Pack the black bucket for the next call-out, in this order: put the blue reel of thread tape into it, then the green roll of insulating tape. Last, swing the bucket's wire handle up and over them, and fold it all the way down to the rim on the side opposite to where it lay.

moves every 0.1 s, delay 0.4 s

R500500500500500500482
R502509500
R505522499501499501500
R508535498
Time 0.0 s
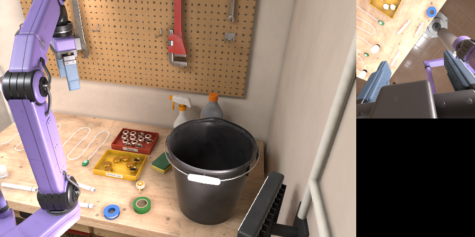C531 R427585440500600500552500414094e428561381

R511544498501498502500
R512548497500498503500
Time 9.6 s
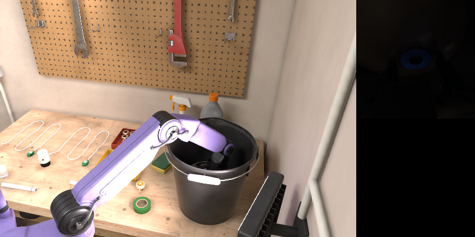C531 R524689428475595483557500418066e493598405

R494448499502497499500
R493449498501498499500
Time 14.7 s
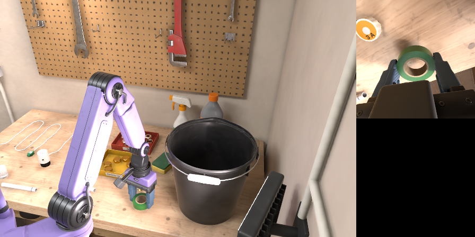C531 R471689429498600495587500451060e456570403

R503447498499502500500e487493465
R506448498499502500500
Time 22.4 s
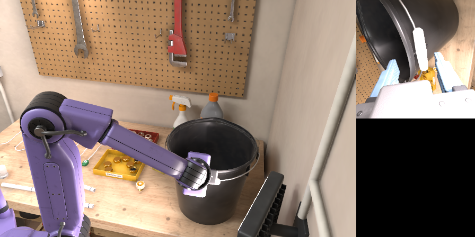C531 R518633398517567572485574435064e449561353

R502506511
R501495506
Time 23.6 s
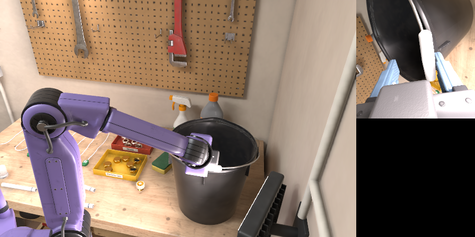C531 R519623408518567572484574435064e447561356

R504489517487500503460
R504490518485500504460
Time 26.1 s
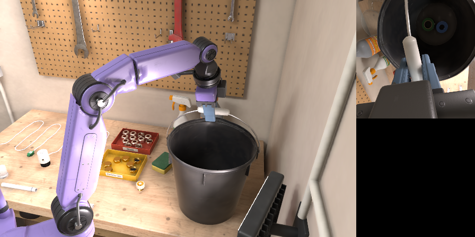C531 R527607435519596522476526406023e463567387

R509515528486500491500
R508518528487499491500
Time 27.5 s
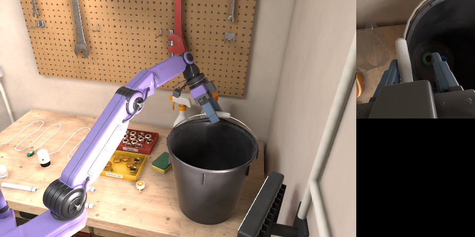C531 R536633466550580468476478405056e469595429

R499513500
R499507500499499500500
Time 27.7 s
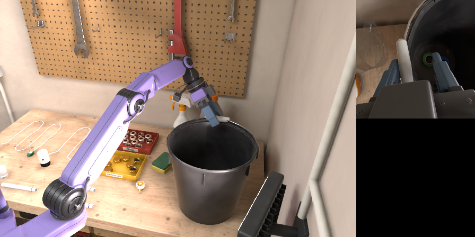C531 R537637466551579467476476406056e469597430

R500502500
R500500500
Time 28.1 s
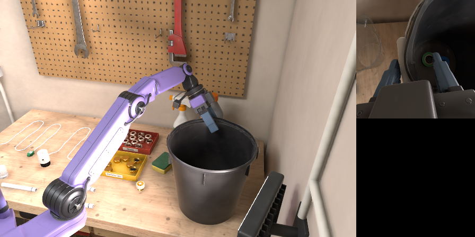C531 R536643466551578464476472407077e469598431

hold
R495490503502499501500
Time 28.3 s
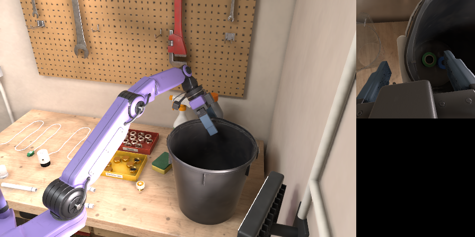C531 R536643467551578464477472407094e469598431

R490480505505498502500
R487476504506497503500
R488475500505498503500
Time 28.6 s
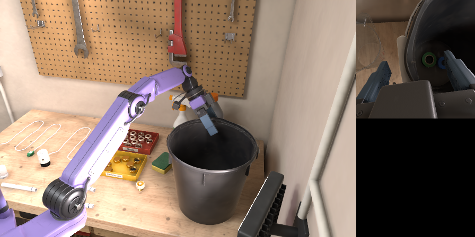C531 R536643467551578464477472407094e469598431

R487474496505498504500
R486473492504498505500
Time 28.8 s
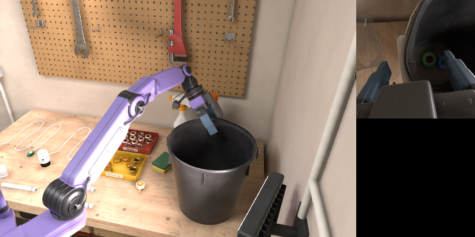C531 R535640467551579466478474406094e468595430

R485470485504498506500
R483467479504499507500
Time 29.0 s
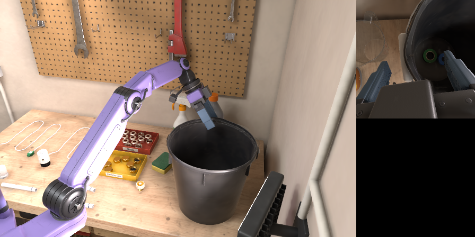C531 R532634468550582471481478404094e466591428

R482467475503499507500
R482470475503499507500
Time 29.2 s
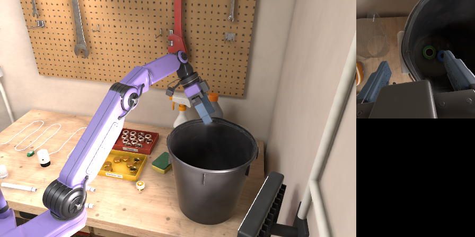C531 R529628467547584475483481403094e464586424

R486476478502499506500
R491483484501500504500
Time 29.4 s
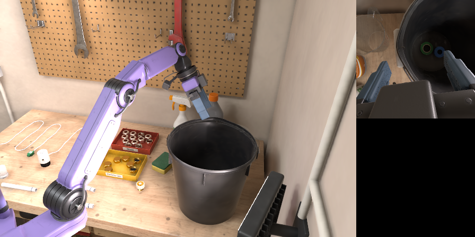C531 R525621463543587478485483403094e462581419

R495491492501500502500
R499497497500500501500
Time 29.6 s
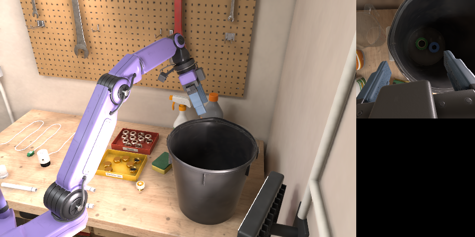C531 R521614457539590481487485402094e460576413

R500500500
hold
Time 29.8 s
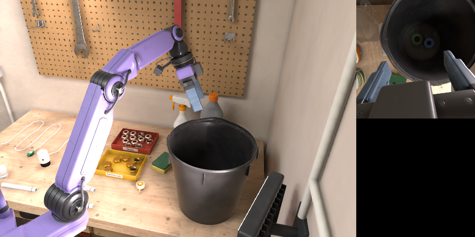C531 R518609453535592483488486402094e459573410

hold
hold
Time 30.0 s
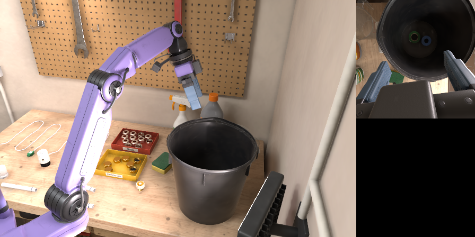C531 R518607452534592483489487402094e459573409

hold
hold
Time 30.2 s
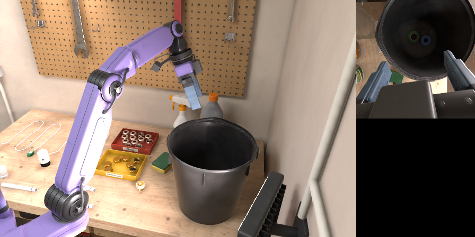C531 R518607452534592483488486402094e459573409

hold
hold
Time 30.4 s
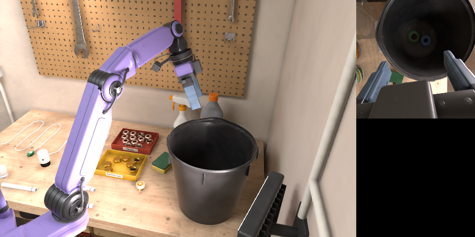C531 R518607452534592483488486402094e459573409

hold
hold
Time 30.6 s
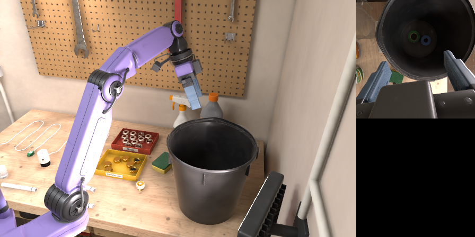C531 R518607452534592483488486402094e459573410

hold
hold
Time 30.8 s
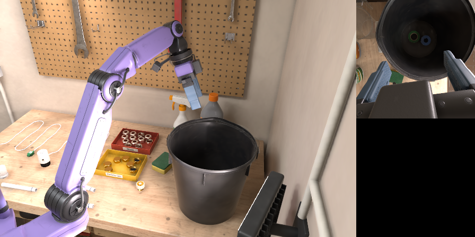C531 R518607452534592483488486402094e459573409

hold
hold
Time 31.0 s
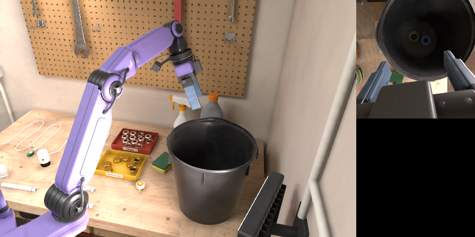C531 R518608452534592483488486402094e459573409

done
